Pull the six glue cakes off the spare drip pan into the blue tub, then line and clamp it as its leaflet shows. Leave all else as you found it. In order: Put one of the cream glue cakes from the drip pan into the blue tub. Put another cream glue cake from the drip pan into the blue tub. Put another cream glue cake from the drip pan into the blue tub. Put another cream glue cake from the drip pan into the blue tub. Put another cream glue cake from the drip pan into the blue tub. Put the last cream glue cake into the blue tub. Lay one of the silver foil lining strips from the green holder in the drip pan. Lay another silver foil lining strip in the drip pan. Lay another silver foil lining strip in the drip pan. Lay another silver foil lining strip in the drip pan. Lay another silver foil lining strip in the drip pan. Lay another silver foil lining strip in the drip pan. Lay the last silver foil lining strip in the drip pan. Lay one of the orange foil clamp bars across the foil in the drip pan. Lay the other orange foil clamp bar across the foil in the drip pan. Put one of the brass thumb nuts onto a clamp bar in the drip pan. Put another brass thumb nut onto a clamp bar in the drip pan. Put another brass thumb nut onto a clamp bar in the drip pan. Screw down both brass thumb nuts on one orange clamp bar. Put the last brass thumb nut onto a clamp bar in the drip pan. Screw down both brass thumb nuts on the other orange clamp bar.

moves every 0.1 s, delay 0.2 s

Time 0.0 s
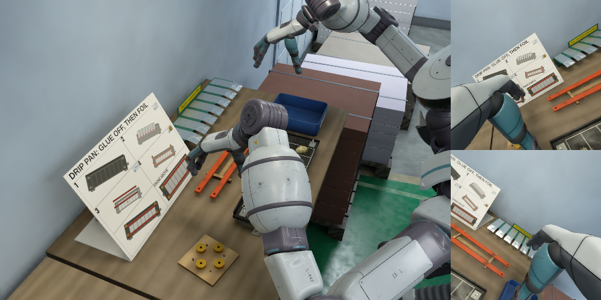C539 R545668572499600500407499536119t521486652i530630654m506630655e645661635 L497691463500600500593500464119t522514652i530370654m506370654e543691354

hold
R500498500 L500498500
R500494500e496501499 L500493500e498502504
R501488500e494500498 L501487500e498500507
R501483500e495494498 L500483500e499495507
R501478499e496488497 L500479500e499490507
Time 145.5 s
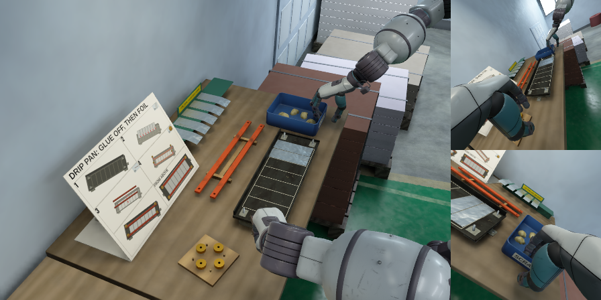C539 R595724579499600500408499538036t521530653i530587655m506586654e706636638 L524698405497598517520517403034t521469653i530415655m506415654e621623316

R500498501
R497486502e499491500
R492474503e498486500
R486464504501500501500e497485500
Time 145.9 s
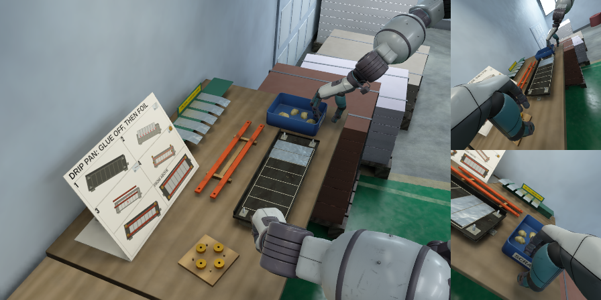C539 R595724579500600500408500538036t521530653i530587655m506586654e707636638 L524698405497598517520517403034t521469653i530415655m506415654e621623316

R480463506501500502500e494485499
R470474507502500506500
R460486508504500510500
R455496508506500512500e476505497
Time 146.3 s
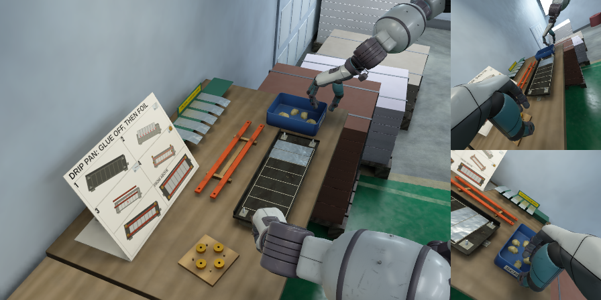C539 R590711581498600501408498538036t521530653i530586655m506586654e705630638 L524698405497598517520517403034t521469653i530415655m506415654e621623316

R452498509506501514500e475508496
R451498509506501515500e475512495
R452498508506500515500e475514494
R452499508506500515500e474515493
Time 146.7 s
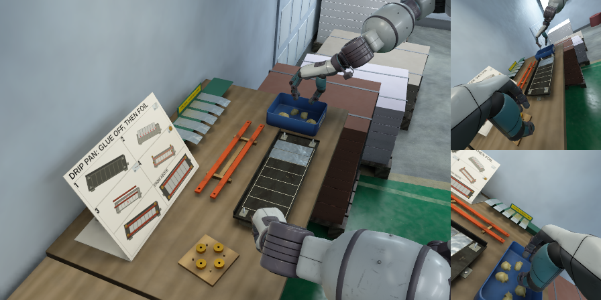C539 R570707585482598508410480538036t521530653i530586655m506586654e696631637 L524698405497599517520517403034t521469653i530415655m506415654e622623316

R452500508506500515500e474516492
R452500508506501515500e473518490
R451499508506501515500e473520489
R451500508506500515500e473522488
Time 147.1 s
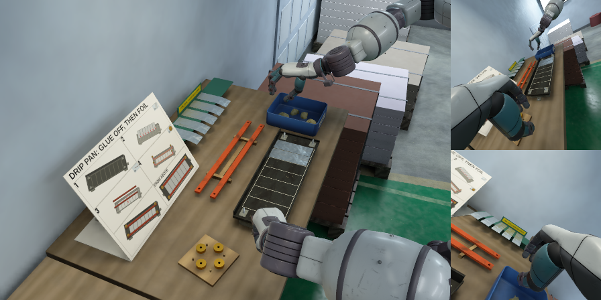C539 R549705589462591516416459536036t521530653i530586655m506586654e684637634 L524698405497599517520517403034t521469653i530415655m506415654e622623316

R452501508506500515500e473523487
R452500509506500515500e472523485
R455500508506500514500e473523484
R472500504504500509500e483516489
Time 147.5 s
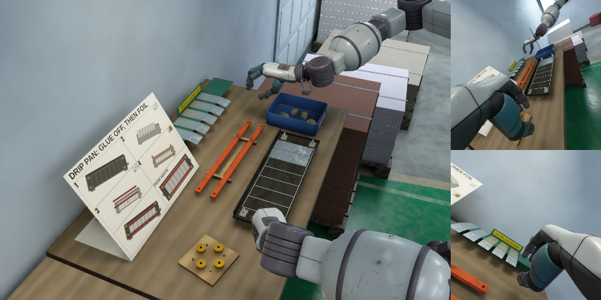C539 R527704594445580524427440532036t521530653i530586655m506586654e672645629 L524698405497599517520517403034t521469653i530415655m506415654e621623316

R491501501e494508495
Re500503499
hold
R500502500500500501500
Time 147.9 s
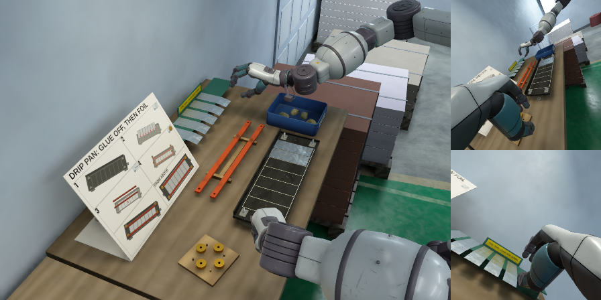C539 R514703596436571528435430529036t521530653i530586655m506586654e664651624 L524698405497599517520517403034t521469653i530415655m506415654e621623316

R499501500
hold
hold
hold
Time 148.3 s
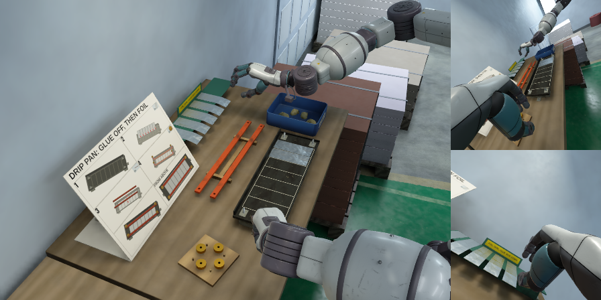C539 R514704596435571528435429529036t521530653i530586655m506586654e664651624 L524698405497598517520517403034t521469653i530415655m506415654e622623316

hold
hold
R500500500
R500499500
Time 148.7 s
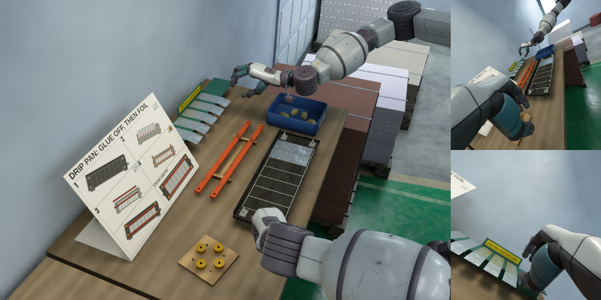C539 R514703596435571528435429529036t521530653i530586655m506586654e664651624 L524698405497598517520517403034t521469653i530415655m506415654e622623316

R500499500
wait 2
R490516503
R481532506e484516488
R477539508e481518485
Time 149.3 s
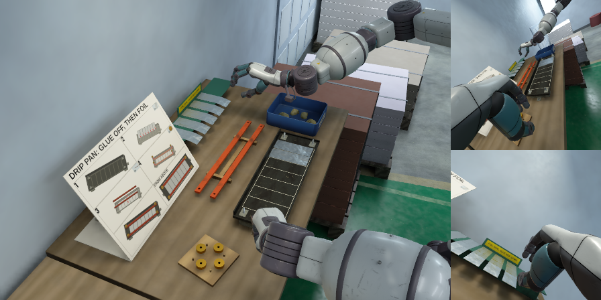C539 R514703596435571528435429529036t521530653i530586655m506586654e665651624 L524698405497598517520517403034t521469653i530415655m506415654e622623316

R478533508e483517485
R482522507e486513487
R485510506e488507490
R485503506e489503492
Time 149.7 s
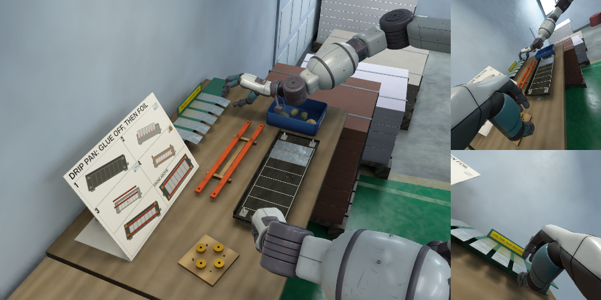C539 R505717599435571528435429529036t521530653i530586655m506586654e657658619 L524698405497599517520517403034t521469653i530415655m506415654e622623316

R487503505t500503500i500498500m500499500
R492500503t500506500i500494500m500495500
R499496501
R503495499t500505500i500494500m500495500
